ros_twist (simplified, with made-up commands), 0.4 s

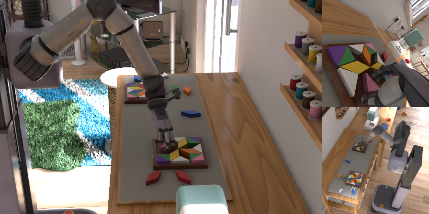R 482 -264 35, 0 0 -100, 24 -97 1, 41, tips 12 13 105, 20 66 105, 5 66 105, -8 33 56. Base. Camera 407 -1634 839, 4 90 -44, 100 -5 -1

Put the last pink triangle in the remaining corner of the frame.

twist: {linear: {x: 0.000, y: 0.000, z: 0.000}, angular: {x: 0.00, y: 0.00, z: 0.00}}
gripper: {position: 0.024}
thumb: {thumb_x: 0.000, thumb_y: 0.017, thumb_z: 0.000}
index: {index_x: 0.000, index_y: -0.015, index_z: 0.000}
middle: {middle_x: 0.000, middle_y: -0.017, middle_z: 0.000}
ring: {ring_x: 0.000, ring_y: 0.000, ring_z: 0.000}
cmd_vel: {linear: {x: 0.000, y: 0.000}, angular: {z: 0.000}}
